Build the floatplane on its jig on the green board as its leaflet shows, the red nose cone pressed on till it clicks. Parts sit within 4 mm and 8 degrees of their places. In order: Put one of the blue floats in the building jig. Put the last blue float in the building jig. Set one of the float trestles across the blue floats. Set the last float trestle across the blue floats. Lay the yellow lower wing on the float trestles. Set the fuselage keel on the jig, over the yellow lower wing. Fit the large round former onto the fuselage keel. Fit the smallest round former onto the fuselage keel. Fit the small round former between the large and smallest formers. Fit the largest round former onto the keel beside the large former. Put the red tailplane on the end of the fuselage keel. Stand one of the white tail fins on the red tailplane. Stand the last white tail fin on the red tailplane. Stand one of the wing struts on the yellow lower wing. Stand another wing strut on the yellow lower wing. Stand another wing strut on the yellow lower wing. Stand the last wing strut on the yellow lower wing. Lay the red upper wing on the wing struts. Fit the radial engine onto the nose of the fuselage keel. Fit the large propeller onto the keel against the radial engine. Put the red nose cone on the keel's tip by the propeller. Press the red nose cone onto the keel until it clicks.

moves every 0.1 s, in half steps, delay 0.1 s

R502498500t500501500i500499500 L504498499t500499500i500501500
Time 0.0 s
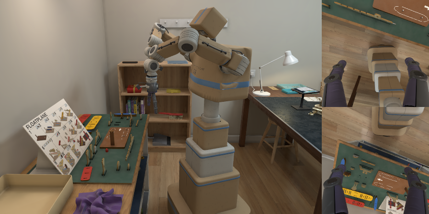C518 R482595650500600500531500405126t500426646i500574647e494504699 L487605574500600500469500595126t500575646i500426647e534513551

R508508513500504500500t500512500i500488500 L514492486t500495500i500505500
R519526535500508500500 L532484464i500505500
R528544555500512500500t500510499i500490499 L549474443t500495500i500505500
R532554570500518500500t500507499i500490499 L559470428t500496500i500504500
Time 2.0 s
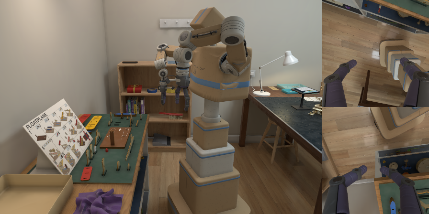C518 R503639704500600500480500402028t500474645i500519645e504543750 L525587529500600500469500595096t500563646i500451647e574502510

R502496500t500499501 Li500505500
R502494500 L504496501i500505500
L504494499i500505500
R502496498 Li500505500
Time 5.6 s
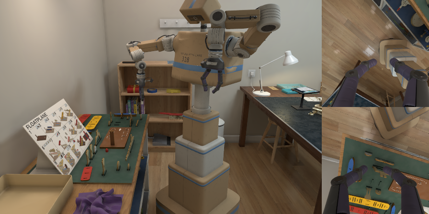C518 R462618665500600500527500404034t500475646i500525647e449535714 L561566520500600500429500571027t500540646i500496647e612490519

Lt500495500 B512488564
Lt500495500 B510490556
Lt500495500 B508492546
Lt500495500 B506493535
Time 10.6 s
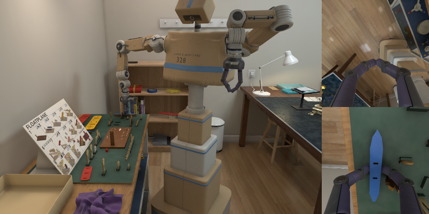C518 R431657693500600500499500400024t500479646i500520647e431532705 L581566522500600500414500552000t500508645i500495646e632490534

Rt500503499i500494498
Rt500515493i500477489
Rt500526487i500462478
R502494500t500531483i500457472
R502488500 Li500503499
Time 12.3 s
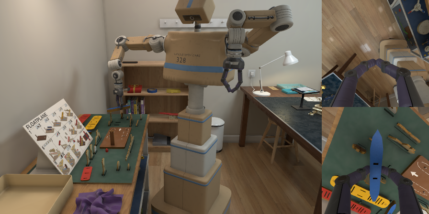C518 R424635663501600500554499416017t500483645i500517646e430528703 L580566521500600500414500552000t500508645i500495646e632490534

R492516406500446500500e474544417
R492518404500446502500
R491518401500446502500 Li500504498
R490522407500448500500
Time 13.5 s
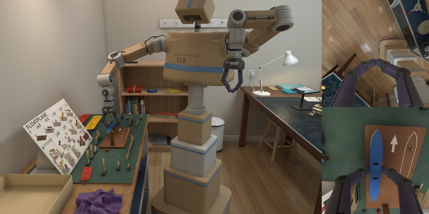C518 R419649608502600500600498498017t500483645i500517646e427549652 L581566521500600500414500552000t500508645i500495646e632490534

hold
R501506504498500500500 Lt500499499i500503499
R501516506
R501516506498500500500
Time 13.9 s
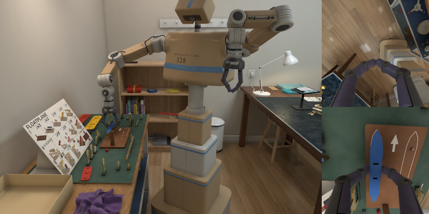C518 R419650608502600499600498498017t500483645i500517646e427549653 L581566521500600500414500552000t500509645i500495646e632490534

R501514504 Lt500498499
R504512503
R504510501
R502506502 Li500503498
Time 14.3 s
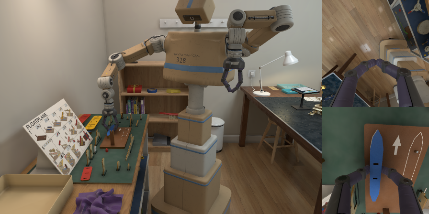C518 R419654609502600499600498498017t500483645i500517646e428551652 L581566521500600500414500552000t500509645i500495646e632490534

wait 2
Li500503499
Rt500523489i500465481
Rt500508497i500487495
Rt500499500i500501500
Rt500497500i500503500
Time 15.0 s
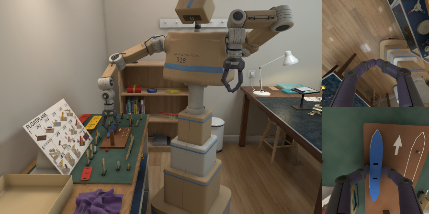C518 R419655609502600499600498498018t500483645i500517647e428552652 L581566521500600500414500552000t500509645i500495646e632490534

Rt500495500i500504500
Rt500493500i500506500
Rt500495501
Ri500503500
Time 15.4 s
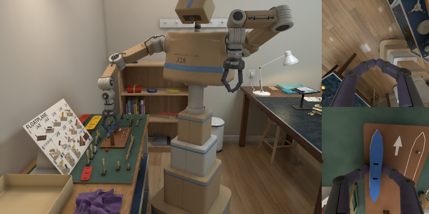C518 R419655609502600499600498498028t500477645i500522647e428552652 L581566521500600500414500552000t500509645i500495646e632490534

R502494502 Lt500497499
R502480502
R501466504498502500500
R502470512498506500500 Li500504498
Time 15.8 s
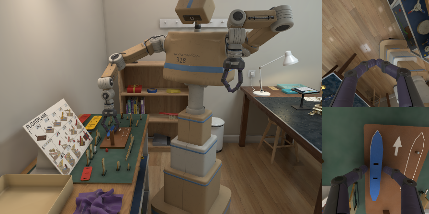C518 R419654609502600499600498498034t500474646i500525647e428551653 L581566521500600500414500552000t500509645i500495646e632490534

R502478525500512500500
R505480547502522500500
R509480564500532500500 Li500504499
R510484578500542498500
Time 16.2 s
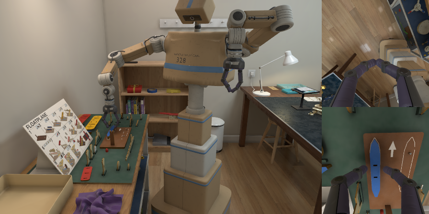C518 R419648615501600498599499489034t500474646i500525647e425548660 L581566521500600500414500552000t500508645i500495646e632490534

R512490581502542498500 Lt500498499
R510492568502534498500
R507494548500522498500
R504494527
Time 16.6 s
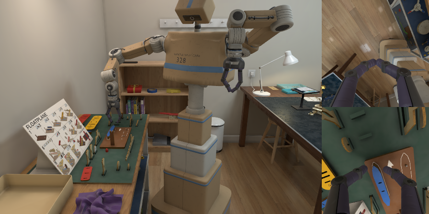C518 R421646630501600499592499461034t500475646i500525647e424545675 L581566522500600500414500552000t500509645i500495646e632490534

R503496509500502500500 Li500503498
hold
hold
B500500501
B501499508
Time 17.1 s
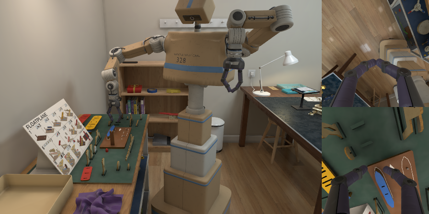C518 R421646634501600499590498457034t500474646i500525647e424544678 L581566521500600500414500552000t500509645i500495646e632490534

B502497522
B503495538
B504493550
B504491561
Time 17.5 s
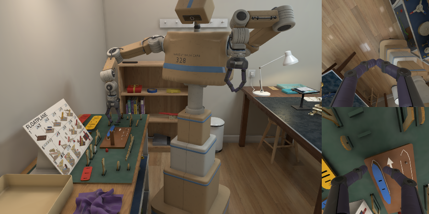C518 R420646625501600499593498463034t500474646i500525647e421544670 L586566523500600500411500546000t500509645i500495646e637490539

B505490567
B506490570
B506491570
B505491564
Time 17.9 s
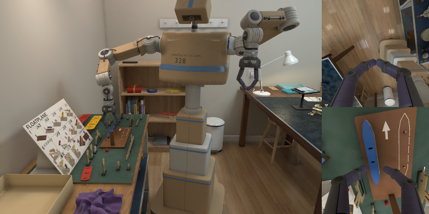C518 R420646599502600499598498481034t500474646i500525647e412544643 L603566531500600500404500528000t500509645i500495646e650490557

B504492554
R501496504 B503494542
B502496528
hold
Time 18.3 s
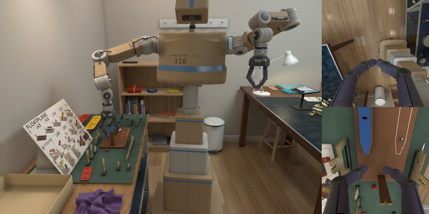C518 R425646577502600499600498498034t500475646i500525647e409544619 L616566540500600500401500512000t500509645i500495646e658490573

hold
hold
R484492526500512500500t500501500i500498500 B500500500
R464488549500526500500t500505498i500493498
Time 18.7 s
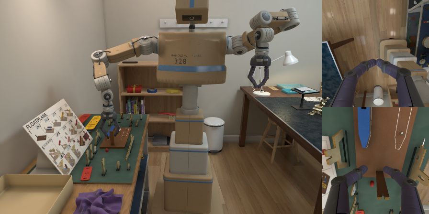C518 R426646574502600499600498500034t500475646i500525647e409544616 L618566542500600500400500510000t500509645i500495646e659490575

R447486567500538500500t500501500i500499500
R437488571502548500500t500501500i500500501
R425494570502556500500i500502501
R420498563500560500500
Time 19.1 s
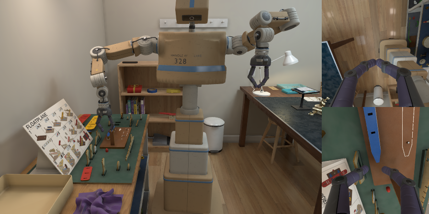C518 R415644587501600500596499473029t500477646i500522647e405538628 L618566542500600500400500510000t500509645i500495646e659490575

R419502556500560500500
R417508552502560500500
R415512552502562502500
R418512550500560502500
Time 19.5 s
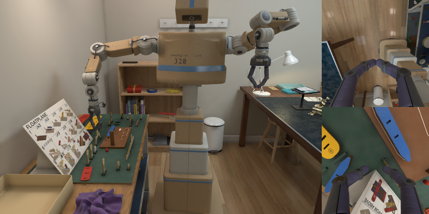C518 R396645599501600500574499433029t500477646i500523647e404534635 L618566542500600500400500510000t500509645i500495646e659490575

R414512544500556502500
R410514531500552502500
R420514510500540502500
R438510495500528502500
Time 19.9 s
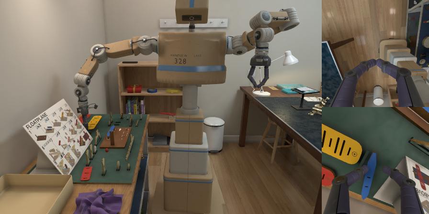C518 R377649608501600500540500408029t500477646i500523647e405537634 L618566542500600500400500510000t500509645i500495646e659490575

R467504493500516502500
hold
hold
hold
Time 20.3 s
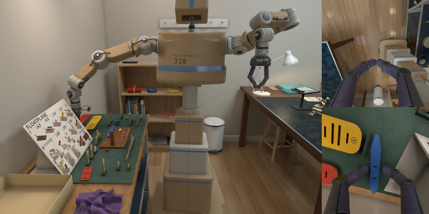C518 R368651606501600500527499404029t500477646i500523647e407545627 L618566541500600500400500510000t500509645i500495646e659490575

R504510503502500502500
R504524503
R504528503
R504526503500500502500
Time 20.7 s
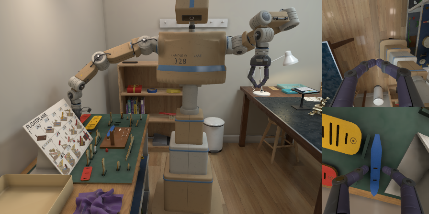C518 R368653607500600500527500404029t500477646i500523647e408547626 L618566542500600500400500510000t500509645i500495646e659490575

R504514503
hold
hold
hold
